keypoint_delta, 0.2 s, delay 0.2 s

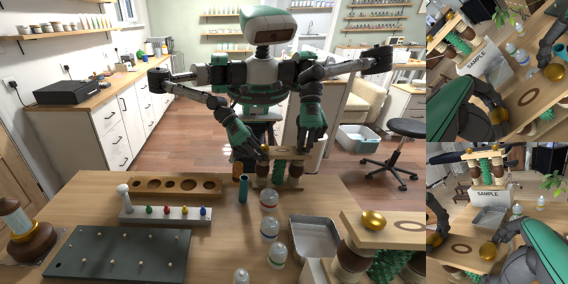R 151 379 572, 70 71 -4, -5 -1 -100, 52, tips 15 13 125, 24 80 125, 7 80 126, -10 43 56, -22 42 51. L 276 358 567, 1 100 1, 14 -1 99, 21, tips 16 -28 124, 24 -63 125, 5 -64 124, -10 -41 57, -21 -41 52. Base. Camera 530, -1 51 86, 100 2 0

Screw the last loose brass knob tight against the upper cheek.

R500500500499501485501501514t501531493i499485498m500485495r500500500l501499501 L500502500519500475486500527t502477493i498511497m500509496r499499499l500500500 B500500500
